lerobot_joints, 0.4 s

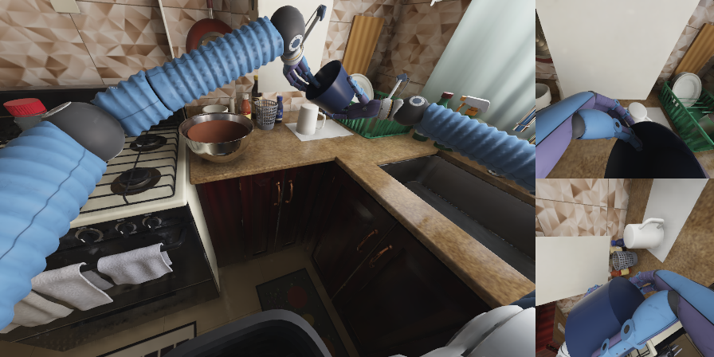R joints -11 86 28 112 149 -30 85, 668 -455 1136, 33 85 40, 70 6 -71, 116, tips 15 -23 140, 23 108 142, 5 109 142, -11 104 138. L joints 102 -2 -69 81 57 -70 115, 738 -407 1147, 0 -79 -61, -97 -15 20, 24, tips 15 -23 144, 23 -62 142, 6 -62 142, -10 -62 138. Torso joints 237. Camera 137 -28 1288, 71 -28 -64, -32 -95 5
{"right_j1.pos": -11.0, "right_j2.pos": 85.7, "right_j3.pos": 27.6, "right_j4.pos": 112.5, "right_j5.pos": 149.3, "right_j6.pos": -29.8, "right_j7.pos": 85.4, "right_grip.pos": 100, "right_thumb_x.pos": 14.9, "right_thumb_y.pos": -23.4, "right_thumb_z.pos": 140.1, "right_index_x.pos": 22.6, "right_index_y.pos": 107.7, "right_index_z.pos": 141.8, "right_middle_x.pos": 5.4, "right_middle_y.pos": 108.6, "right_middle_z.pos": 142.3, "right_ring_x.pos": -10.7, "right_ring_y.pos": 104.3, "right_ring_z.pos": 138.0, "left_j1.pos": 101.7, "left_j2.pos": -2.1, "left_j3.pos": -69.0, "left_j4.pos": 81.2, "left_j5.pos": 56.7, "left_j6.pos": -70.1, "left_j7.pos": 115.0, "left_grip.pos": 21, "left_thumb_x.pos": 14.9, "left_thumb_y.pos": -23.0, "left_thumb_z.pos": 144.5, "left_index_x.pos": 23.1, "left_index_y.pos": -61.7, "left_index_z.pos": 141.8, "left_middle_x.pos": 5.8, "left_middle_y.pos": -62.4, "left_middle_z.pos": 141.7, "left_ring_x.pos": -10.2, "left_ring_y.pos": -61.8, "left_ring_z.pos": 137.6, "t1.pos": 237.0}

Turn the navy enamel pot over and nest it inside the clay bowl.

{"right_j1.pos": -11.0, "right_j2.pos": 85.7, "right_j3.pos": 27.7, "right_j4.pos": 112.5, "right_j5.pos": 149.3, "right_j6.pos": -29.8, "right_j7.pos": 85.5, "right_grip.pos": 87, "right_thumb_x.pos": 16.0, "right_thumb_y.pos": 9.7, "right_thumb_z.pos": 147.2, "right_index_x.pos": 20.9, "right_index_y.pos": 85.7, "right_index_z.pos": 144.7, "right_middle_x.pos": 5.8, "right_middle_y.pos": 93.2, "right_middle_z.pos": 142.4, "right_ring_x.pos": -9.7, "right_ring_y.pos": 98.4, "right_ring_z.pos": 138.6, "left_j1.pos": 103.3, "left_j2.pos": -2.1, "left_j3.pos": -71.7, "left_j4.pos": 80.9, "left_j5.pos": 58.0, "left_j6.pos": -68.1, "left_j7.pos": 116.6, "left_grip.pos": 21, "left_thumb_x.pos": 15.0, "left_thumb_y.pos": -19.1, "left_thumb_z.pos": 144.2, "left_index_x.pos": 23.1, "left_index_y.pos": -60.7, "left_index_z.pos": 141.8, "left_middle_x.pos": 5.8, "left_middle_y.pos": -61.4, "left_middle_z.pos": 141.7, "left_ring_x.pos": -10.2, "left_ring_y.pos": -61.3, "left_ring_z.pos": 137.6, "t1.pos": 237.2}
